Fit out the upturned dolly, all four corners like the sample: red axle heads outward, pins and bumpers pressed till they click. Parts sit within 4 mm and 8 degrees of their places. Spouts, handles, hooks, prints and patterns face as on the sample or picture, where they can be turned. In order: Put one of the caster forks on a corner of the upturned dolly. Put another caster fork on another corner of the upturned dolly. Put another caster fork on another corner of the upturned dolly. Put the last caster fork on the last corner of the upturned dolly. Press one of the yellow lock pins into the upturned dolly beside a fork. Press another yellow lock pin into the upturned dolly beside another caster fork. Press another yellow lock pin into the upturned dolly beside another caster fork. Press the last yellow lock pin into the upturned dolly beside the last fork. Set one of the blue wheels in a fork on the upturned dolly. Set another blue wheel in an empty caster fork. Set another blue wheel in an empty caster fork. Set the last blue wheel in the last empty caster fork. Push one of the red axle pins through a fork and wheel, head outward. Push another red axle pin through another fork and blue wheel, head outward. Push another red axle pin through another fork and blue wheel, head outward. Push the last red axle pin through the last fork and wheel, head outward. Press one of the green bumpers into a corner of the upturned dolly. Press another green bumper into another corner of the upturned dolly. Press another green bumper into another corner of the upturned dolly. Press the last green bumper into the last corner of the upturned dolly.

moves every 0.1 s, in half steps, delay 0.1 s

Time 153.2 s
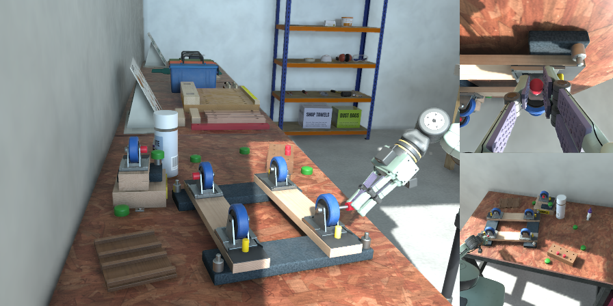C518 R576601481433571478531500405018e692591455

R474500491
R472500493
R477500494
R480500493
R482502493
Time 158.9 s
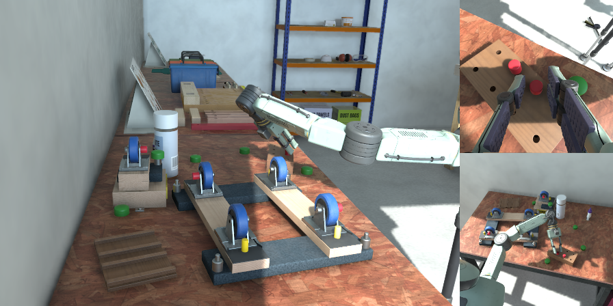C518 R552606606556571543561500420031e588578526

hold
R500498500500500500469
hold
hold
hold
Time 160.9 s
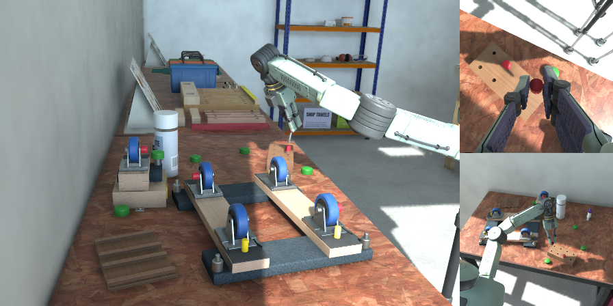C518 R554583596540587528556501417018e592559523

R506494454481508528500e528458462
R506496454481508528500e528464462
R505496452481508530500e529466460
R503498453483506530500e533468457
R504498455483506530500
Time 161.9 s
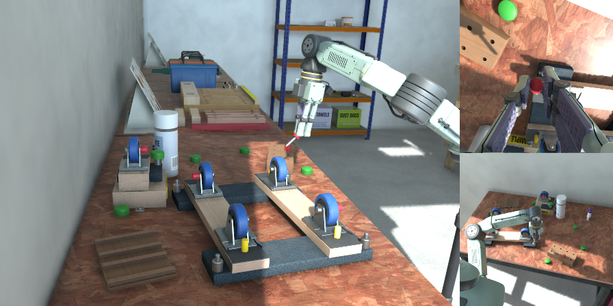C518 R557582570485599493543500410018e609543500

R504502455486506531500e539494456
R505502452486508531500e542494453
R506504454487508531500e534512453
R506508454487508531500e528528452
R506512454487506531500e532526453
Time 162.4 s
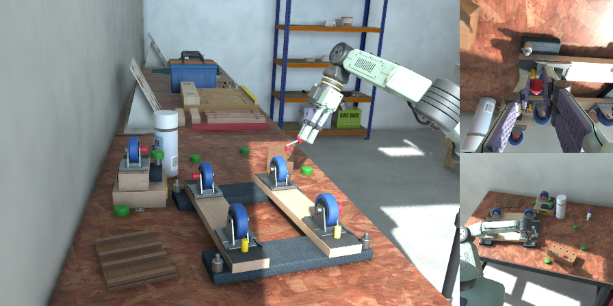C518 R558582558456588483537500407018e619544487

R506516454488506533500
R506526458487506531500
R505552471492504522500
R501574484496504513500
R500568492e502526487
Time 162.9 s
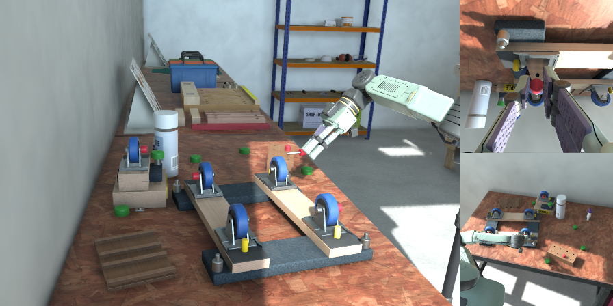C518 R559592547433571478532500405018e628550475

R502546498e497512496
R500522500500500500500
R500508502
hold
hold
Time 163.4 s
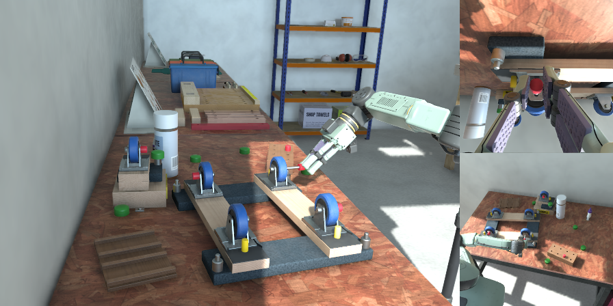C518 R559601547432570478531500405018e628555474

R496500499
R489500496
R485500495
R483500495
R481498495
R478500494
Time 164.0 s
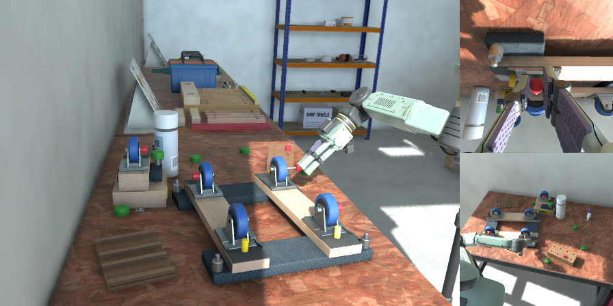C518 R557601546433570478531500405018e627555474

R476500492
R474500491
R474500491
R478502492e500498502
R480502492
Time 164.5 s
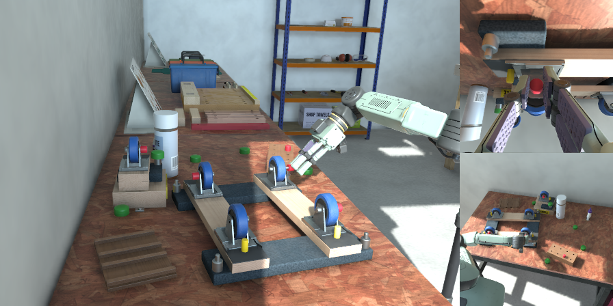C518 R551600544433571478531500405018e626557474

R482502493
hold
hold
hold
hold
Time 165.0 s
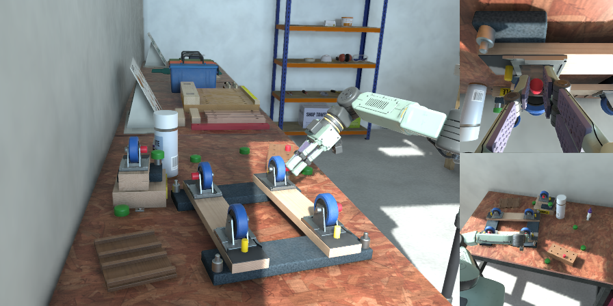C518 R548600543432570478531500405018e626557474

hold
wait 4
R502500500500498500510
hold
hold
hold
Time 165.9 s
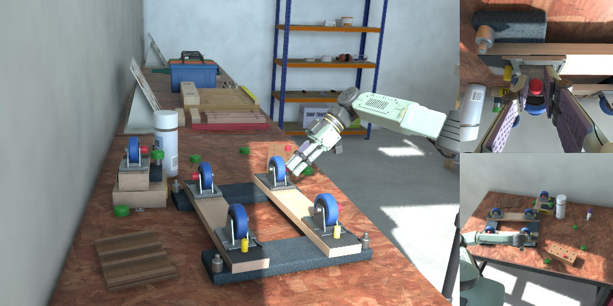C518 R548600543433570478531500405024e626557474

hold
hold
R513482506
R526462509
R524440518498502502503e508466509
R514428530497504505500e499460518
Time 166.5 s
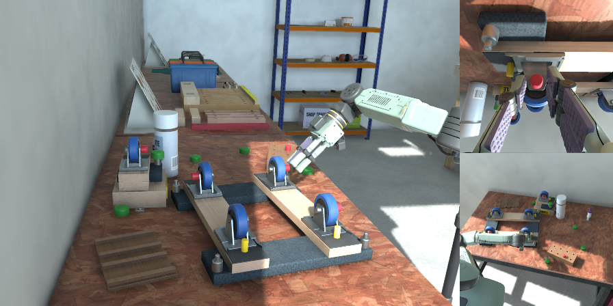C518 R551596544432570478531500405028e627555474

R509452561496508511500e465488533
R509486590495512517500e436512547
R508508606496514521500e430504562
R508514608496516523500e438490571
R509514604496516523500e445484575
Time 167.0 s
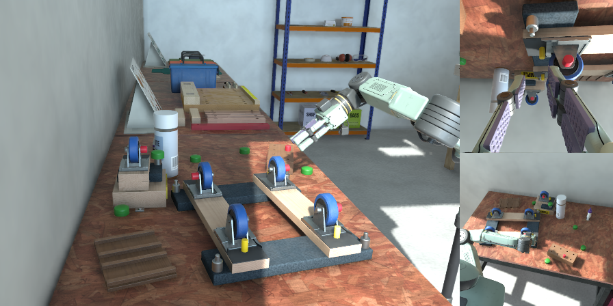C518 R554587563423561482523500403031e616551485

R510516606496516521500e445486586
R509518604498514521500e448492589
R510520606498516521500e451498595
R511520604498516521500e455502596
R511522604500516520500e460510599
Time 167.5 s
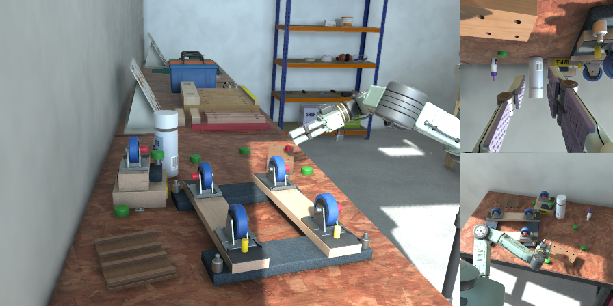C518 R556592592410542492509500400031e601548509

R510524598502514520500e467514594
R509528592501514518500e474518590
R506528566501510514500e482518566
R503524540500506508500
R501514516
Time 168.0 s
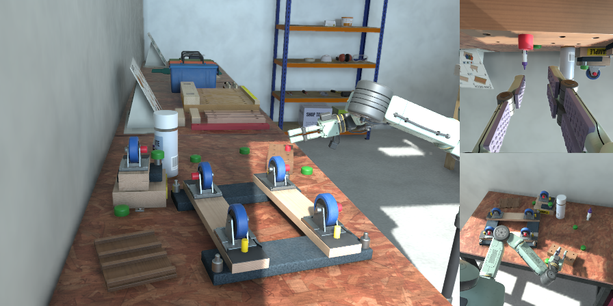C518 R559599618403525503496500400031e592553536

R501504504500502500500
hold
hold
R500516500
R502530500
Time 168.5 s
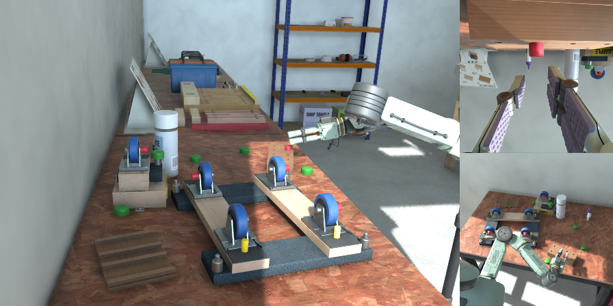C518 R559600619403524504495500400031e592553536

R500532500
R500528500e495510507
R500516500
hold
hold
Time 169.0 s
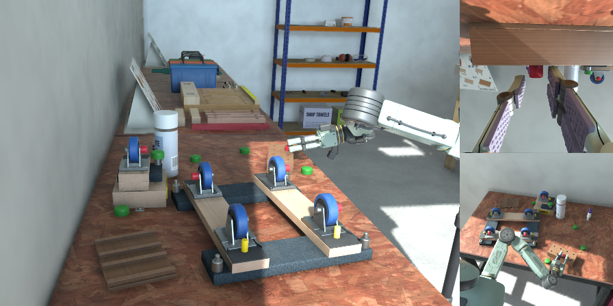C518 R559607619403524504495500400031e591557538

R500500500500500500469
hold
hold
hold
hold
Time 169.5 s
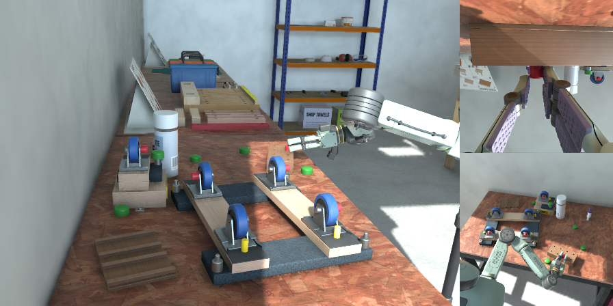C518 R559607619403524504495500400018e591557538

hold
hold
hold
R500478500
R500456500
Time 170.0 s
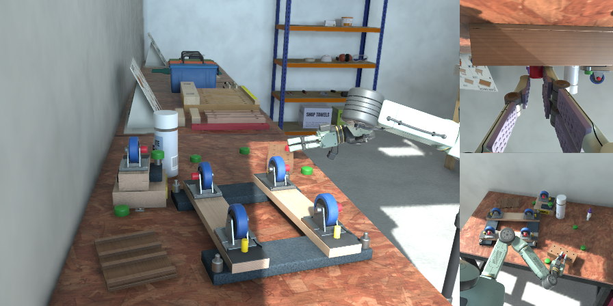C518 R559607619403524504495500400017e591557538

R500444500e512468486
R500434500e515460485
R500418500e512474475
R500404500e509488472
R500396498e514478475
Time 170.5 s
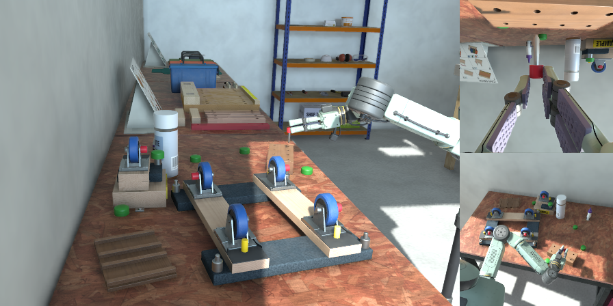C518 R559588619403525505495500400017e594550534

R500392500
R500394500e508488486
R500402500e505492493
R498428498
R500450500
